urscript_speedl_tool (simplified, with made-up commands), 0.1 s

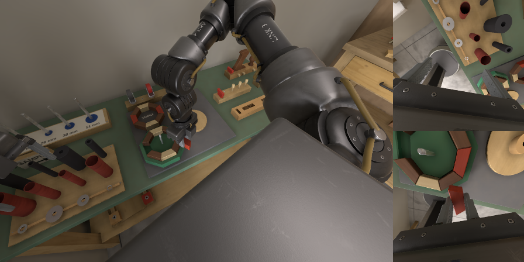R -46 503 309, 0 100 0, 56 0 83, 24. L -387 354 114, 0 100 0, 23 0 97, 110. Camera 1465, 0 82 58, 100 0 0

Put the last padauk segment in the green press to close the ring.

right: speedl(in_tool([0.133, -0.193, 0.000, -0.02, -0.03, 0.74]), a=5)
right: rq_move(255)
left: speedl(in_tool([0.002, -0.001, 0.001, 0.00, 0.00, 0.00]), a=5)
left: rq_move(0)
